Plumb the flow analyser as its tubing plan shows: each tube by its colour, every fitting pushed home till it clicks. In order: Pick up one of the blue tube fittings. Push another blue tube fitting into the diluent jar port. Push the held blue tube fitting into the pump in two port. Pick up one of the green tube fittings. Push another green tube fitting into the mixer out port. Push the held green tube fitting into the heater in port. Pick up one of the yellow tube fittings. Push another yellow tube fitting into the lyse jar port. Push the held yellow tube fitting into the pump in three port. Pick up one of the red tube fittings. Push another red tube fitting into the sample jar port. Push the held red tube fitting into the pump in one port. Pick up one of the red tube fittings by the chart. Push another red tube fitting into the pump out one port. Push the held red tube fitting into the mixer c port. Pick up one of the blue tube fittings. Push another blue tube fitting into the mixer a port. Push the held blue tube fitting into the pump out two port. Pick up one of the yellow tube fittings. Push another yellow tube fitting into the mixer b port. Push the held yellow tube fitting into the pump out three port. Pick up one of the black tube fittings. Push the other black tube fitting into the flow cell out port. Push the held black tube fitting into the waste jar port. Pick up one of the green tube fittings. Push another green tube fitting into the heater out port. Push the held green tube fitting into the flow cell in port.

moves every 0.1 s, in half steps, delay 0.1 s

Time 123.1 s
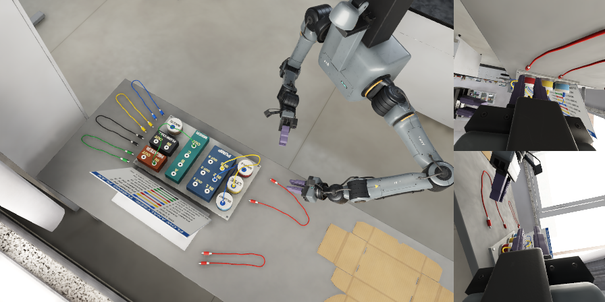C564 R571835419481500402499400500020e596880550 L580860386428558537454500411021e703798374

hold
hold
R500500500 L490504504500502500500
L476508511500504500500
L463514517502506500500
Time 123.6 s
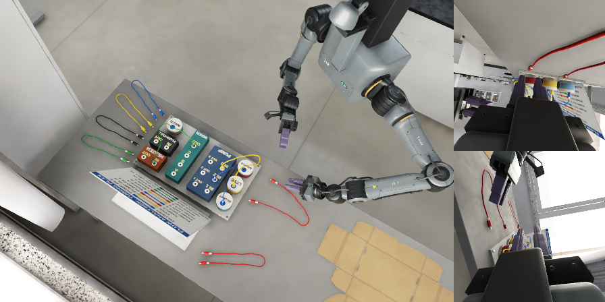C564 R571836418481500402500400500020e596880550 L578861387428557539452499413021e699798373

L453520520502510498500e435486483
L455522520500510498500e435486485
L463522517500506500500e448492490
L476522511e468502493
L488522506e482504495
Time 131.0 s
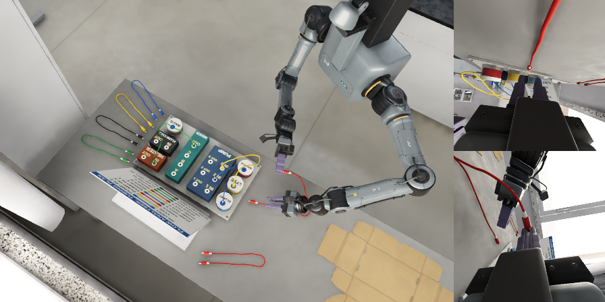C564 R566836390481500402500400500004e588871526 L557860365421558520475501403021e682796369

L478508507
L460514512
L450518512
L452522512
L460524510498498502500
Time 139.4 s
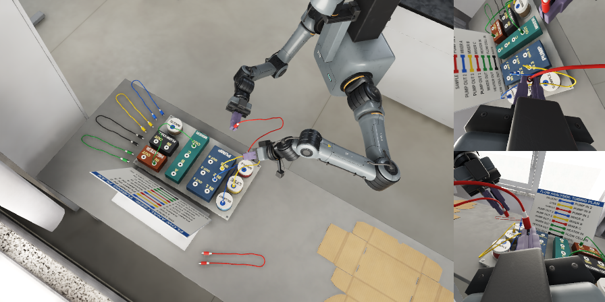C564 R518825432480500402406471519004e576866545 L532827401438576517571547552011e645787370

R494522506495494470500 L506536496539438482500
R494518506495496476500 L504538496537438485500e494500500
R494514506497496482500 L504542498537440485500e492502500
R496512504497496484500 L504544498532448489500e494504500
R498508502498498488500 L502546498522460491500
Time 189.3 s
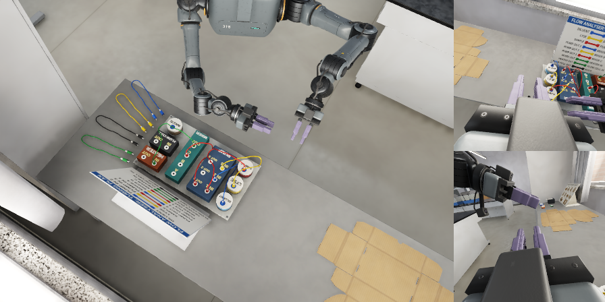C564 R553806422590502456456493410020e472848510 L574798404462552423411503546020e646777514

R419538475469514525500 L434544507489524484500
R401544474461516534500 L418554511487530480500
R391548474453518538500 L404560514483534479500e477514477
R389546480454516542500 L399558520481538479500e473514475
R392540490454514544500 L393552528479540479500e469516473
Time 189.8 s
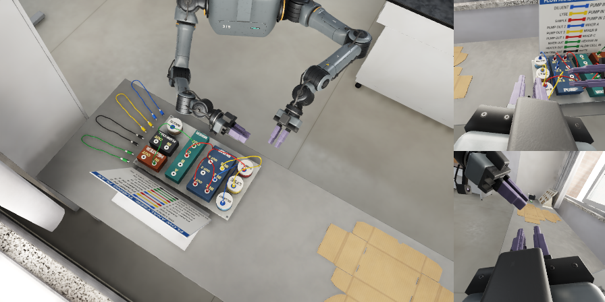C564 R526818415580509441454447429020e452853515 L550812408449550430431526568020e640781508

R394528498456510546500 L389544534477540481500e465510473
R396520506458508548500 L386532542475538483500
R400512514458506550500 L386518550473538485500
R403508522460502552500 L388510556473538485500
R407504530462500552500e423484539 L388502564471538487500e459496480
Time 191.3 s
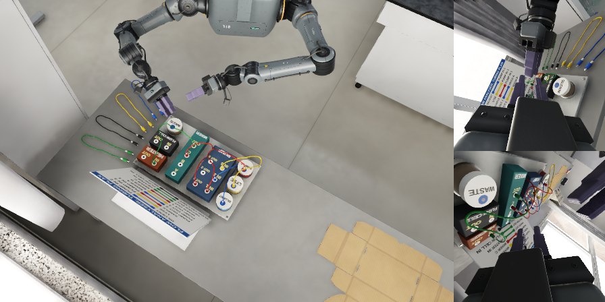C564 R450829453556541428577441526020e392835566 L466818468412514455497593536020e603788491

R437568587484480547500e511536588 L449512584466494501500
R437580588484480547500 L461526576468490501500
R438590592484478547500 L469540569470486499500e400522502
R443588588488480543500 L482552557474482495500e390508512
R453578578489484536500e526510591 L494558540480480493500e395514516
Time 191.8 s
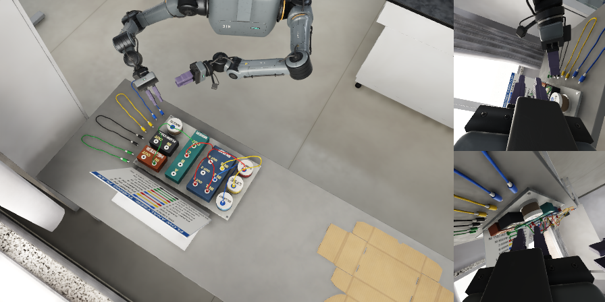C564 R434851478549553431586485549020e398845592 L456827488417501444496600507020e577792491

R464558557491488526500e515494575 L501552520488484494500e423530515
R475538539495490518500 L502540510494488496500e455540514
R489522520498494510500 L504524502496494496500e478528505
Re504502506 L502508498498498498500e490510502
hold
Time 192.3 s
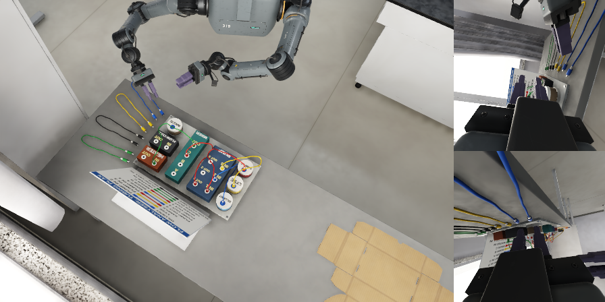C564 R428860487546557432583500556020e401844604 L457836492422500437500600500020e566799493

hold
hold
hold
R506504492
R513510481
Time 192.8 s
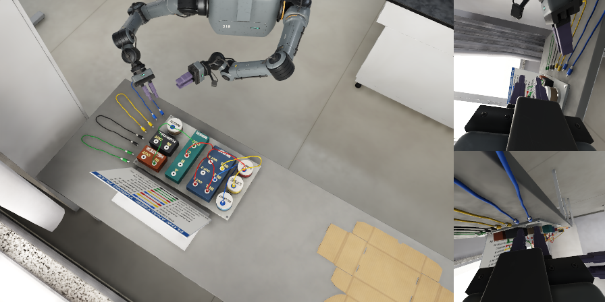C564 R429860487546557432583500556020e401844603 L457836492423500437500600500020e566799493

R523514467
R528518459500498500500
R529522461
R525524467
R515522479
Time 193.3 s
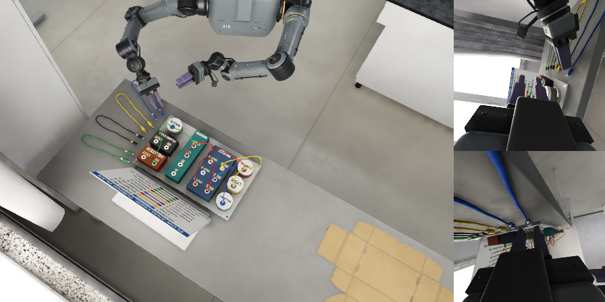C564 R436866477547558433582500557020e398844595 L457836491423500437500600500020e566799493

R508520490
R504516498
R500508498
hold
R500500500
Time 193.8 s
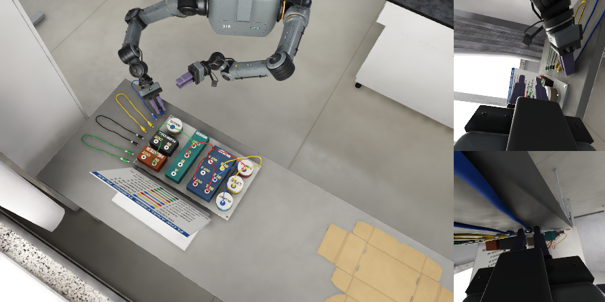C564 R437869475547558433582500557020e398845594 L457836492422500437500600500020e566799493

R500500500500500500480
hold
hold
hold
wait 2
R500496500
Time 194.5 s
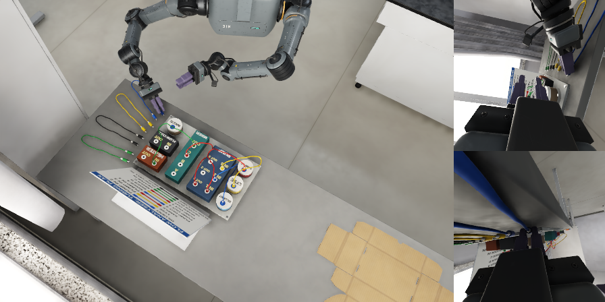C564 R437869476547558433582500557012e398845594 L457836491422500437500600500020e566799493

R500486500
R500470502500498500500
R500446506 L494500496
R500426510500496500500 L488500490
R503416518500494500500 L479500483
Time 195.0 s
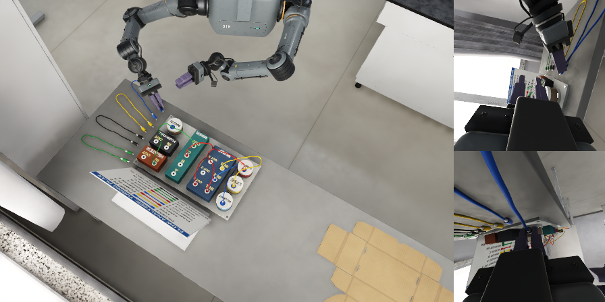C564 R437858477548557433581500558012e395841593 L456836491422500437500600500020e567800493

R503414524500492500500 L471500477
R501418526500492500500 L469500473
R501424526500494500500e478460503 L471500475
R503442520500496498500e482462505 L479500481
R503464514 L486500489
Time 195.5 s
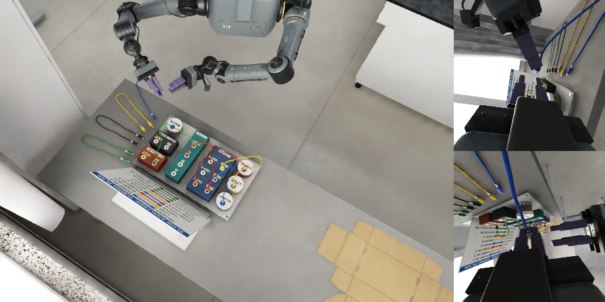C564 R437837484551557436578500562012e390832592 L448836484423500437500600500020e567806493

R500482506500498500500
hold
hold
R500500500
L498500498
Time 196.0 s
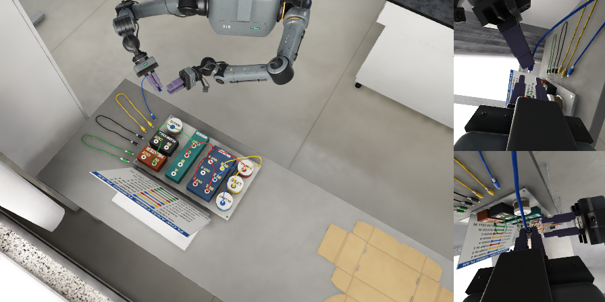C564 R437835484552557437577500563012e390831591 L447836484422500437500600500020e567806493

L492500492
L483500485
L477500481
L473498477500500502500
L477500481
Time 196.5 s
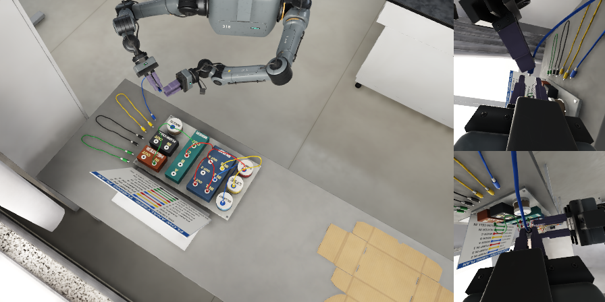C564 R437835484552557437578500563012e390831591 L442836479423500437500600500020e566809494

L486500491
L494498496
hold
hold
L500500500500500500480
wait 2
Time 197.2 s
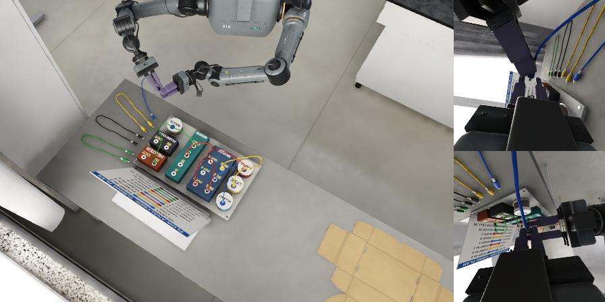C564 R437835484552557437578500563012e390831591 L440836478423500437499600500020e565810495

hold
hold
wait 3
R500500500500500500510
hold
hold
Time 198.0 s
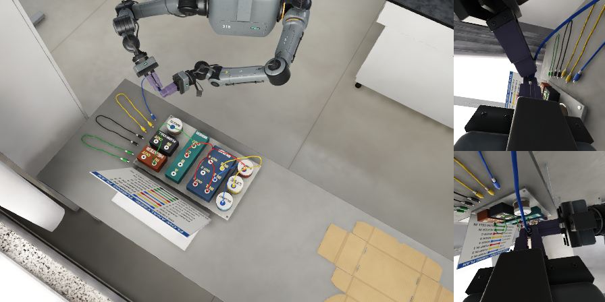C564 R437835484552557437578500563014e390831591 L440836478423500437499600500004e565810495

hold
hold
hold
R498496504
R492490510e500498508
R480488513e499490518 L504500504
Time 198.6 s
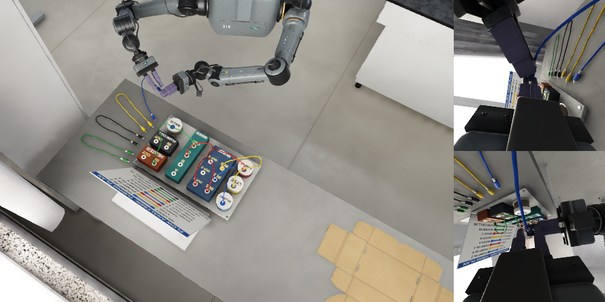C564 R437834485552557436578500563022e390831592 L440836478423500437500600500004e565810495

R468490513e497482524 L508500508
R458504500500502500500e497480524 L512500510
R451528480500504500500e497484516 L512500510
R453552472500506500500e500496510 L510500506
R463572475500506500500e507510514
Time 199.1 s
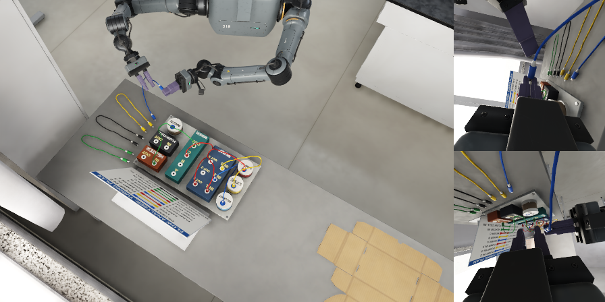C564 R425838483550557435579500561022e389827597 L443836480423500437499600500004e566809494

R471582485500508500500 L502500502
R478586495500508500500
R484576499
R490554498500504500500
R494530498
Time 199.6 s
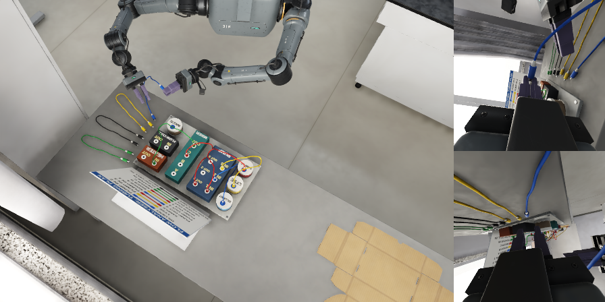C564 R420859481547557433582499557022e393832601 L443836480423500437500600500004e566809494

hold
hold
hold
R506504492500502502500
R513508479500504502500
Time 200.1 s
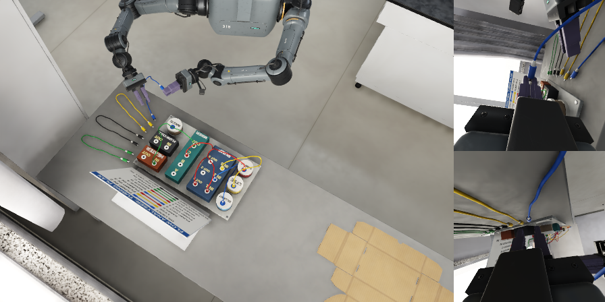C564 R420861480546557432583500556022e393832601 L443836480423500437499600500004e566809494

R523512467500506500500
R528516459500508500500
R529520461500508500500
R523522467498508500500
R513522479
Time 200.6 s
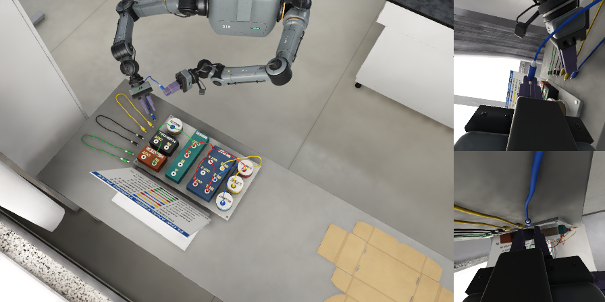C564 R427865470541557429586500550022e391832594 L443836480423500437499600500004e566809494

R508522490
R504514496
R500508498
hold
hold
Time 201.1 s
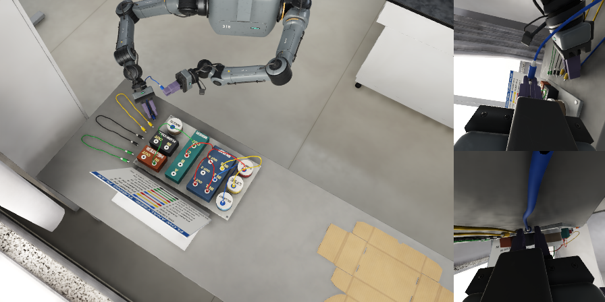C564 R428869469541557429587500550022e391832593 L443836480423500437499600500004e566809494

R500500500500500500478
hold
hold
hold
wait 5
Re512526498
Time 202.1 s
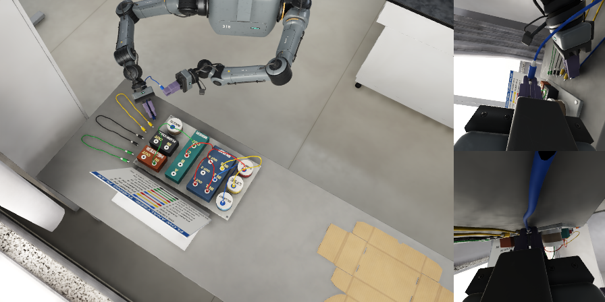C564 R428869469541557429587500550011e391832593 L443836480423500437499600500004e566809494

Re524548495
Re528552491
Re528550489
R500490500e518534487 L502498496502500502500
R500474500502502500500e502506488 L508490492506500504500e512496496
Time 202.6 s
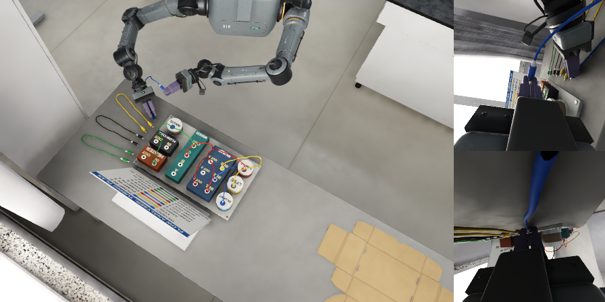C564 R428869469541557429587500550011e397845591 L443836480423500437499600500004e567809494

R500452496506506494500 L515486485510500508500
R502432492512510488500 L519482479512500512500
R505416486519520477500 L523478475517500513500
R509402478527530467500 L529472469521502517500
R511398474532536459500 L537466463525502519500
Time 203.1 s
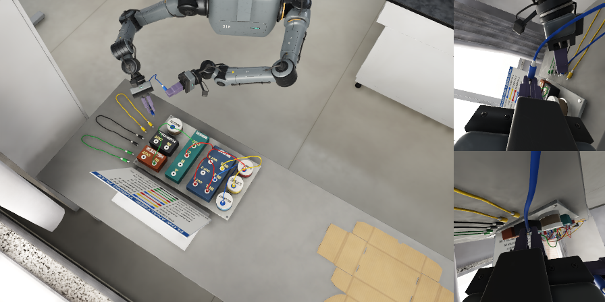C564 R429851467540560430591483538011e390834581 L449831475423500437490599513004e577811492

R513400469536542455500 L542462458527500521500
R511422474530538461500 L537466463523500519500
R505452484519524475500 L523480475515502513500
R504470492513516481500 L516488487510502510500
R506472494511514486500 L514490489510500508500e516498499
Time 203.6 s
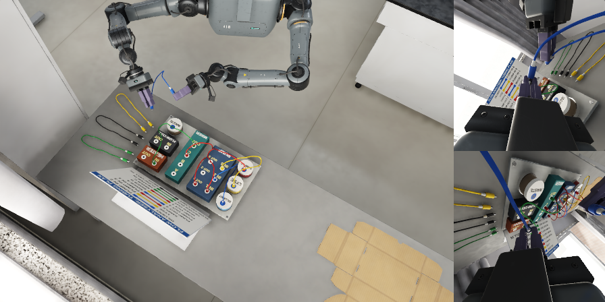C564 R431831460539565434586449501011e384812571 L457823466422500438474591532004e589814491

R506472490512514488500e494446492 L514488487510500508500
R504472490509514486500e494450492 L513488483508500508500
R502472490509514486500e501492480 L513488485508500508500
R504472488513516483500e510530450 L515488485510500508500
R509470480517520481500e515534431 L521488479514500509500
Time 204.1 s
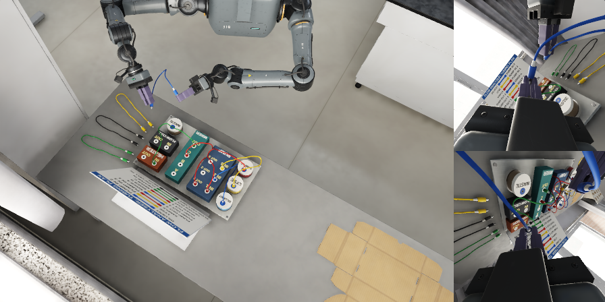C564 R432823458539566436577438483011e384806565 L461820462422500438468586540004e594815492

R511468476519524479500e519526425 L525488473517500513500
R511466476519526479500e521514427 L525488473517500513500
R515470465523530475500e521492431 L529488473519502515500
R522480447529538469500e523470429 L535494467523502519500
R527486431531544465500e527460427 L540496458527500521500
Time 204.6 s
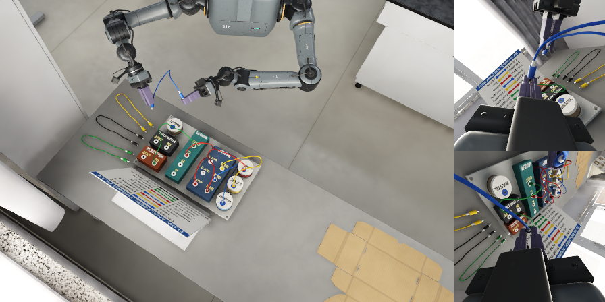C564 R435815450539570440552430452011e389806545 L468817455422500438457572554004e603818493

R533496417532548461500e535464425 L546502452531500523500
R536506409534552459500e543458422 L550512450531502525500e522512507
R540510406536556461500e549450424 L550524450531502525500e541534520
R538510404537558463500e557444426 L550530450533502525500e535542523
R538512404537558463500e567442427 L550536450533500525500e531532521
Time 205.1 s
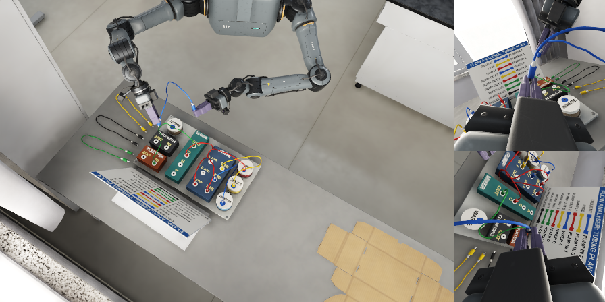C564 R445815426538575446494444418011e402793523 L482820442421500439444542572004e613825498

R536516409535558463500e575442429 L546532454529500523500
R535530415535560465500e582454435 L540530458527502521500
R529550423533558467500e586480439 L537526463523500517500
R526574437529552471500 L529522471519500513500
R520592451525544475500 L523518477516500511500
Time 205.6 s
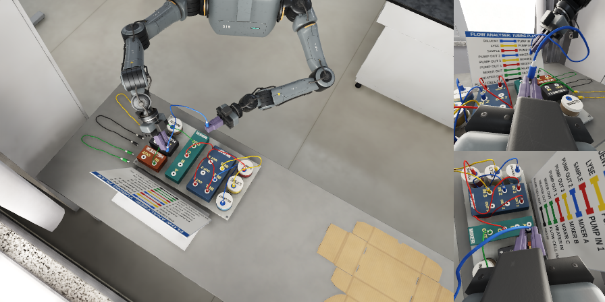C564 R454824402535580452436483425011e425785506 L493828430421500439439511579004e619831502

R515600465517530481500 L517514483512500510500
R509590480510518490500 L514508487508500508500
R506566490504508496500 L506504496
R502540496
hold
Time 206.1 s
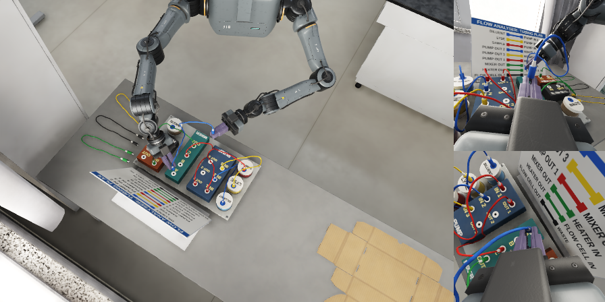C564 R457846396535582454421500439011e433794501 L497831427421500439439500579004e620832503

R498504500
L500500498
hold
L500500500
hold
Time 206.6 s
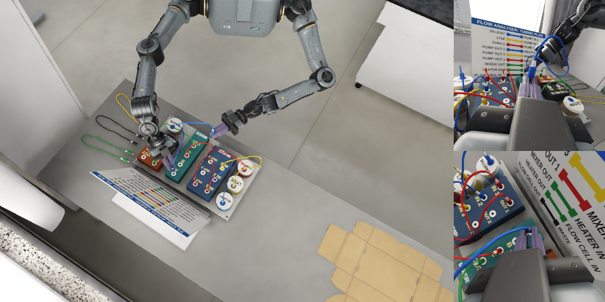C564 R457847395535582454421500439011e432794501 L497831426421500439439500579004e620832503

hold
hold
R500512500
R500524500
R500528500
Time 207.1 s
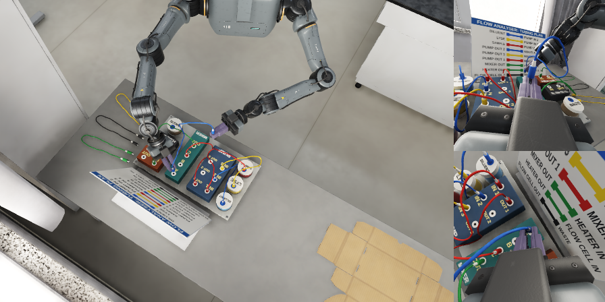C564 R457849395535582454421500439011e432796501 L497831426421500439439500579004e620832503

R498526500
R498522500
R500516500
R500512500
R498516502
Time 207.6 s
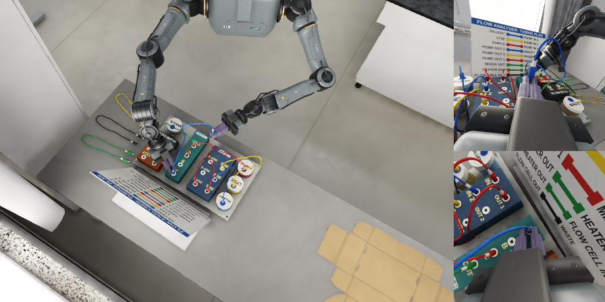C564 R456854395535581454421500439011e431799501 L497831426421500439439500579004e620832503

R498520504502502502500
R496524506
R496526506
R494530508
hold
